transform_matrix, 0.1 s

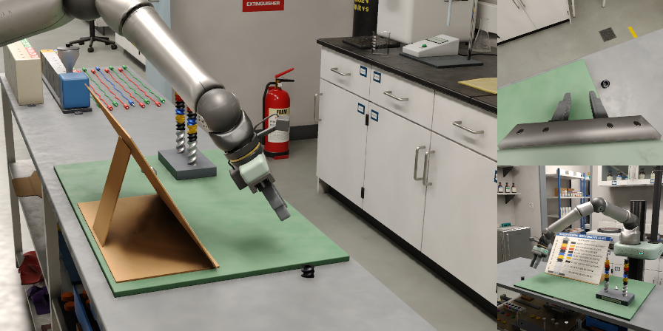R 671 -396 103, 50 -14 -85, -28 -96 0, 35. Base. Camera 97 -1693 661, 35 88 -32, 93 -36 1
matrix: 0.818 -0.279 0.504 0.671 -0.238 -0.960 -0.145 -0.396 0.524 -0.002 -0.852 0.103; gripper: 0.035
base: 0.000 0.000 0.000

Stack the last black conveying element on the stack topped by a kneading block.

matrix: 0.803 -0.320 0.503 0.683 -0.270 -0.947 -0.172 -0.446 0.531 0.002 -0.847 0.085
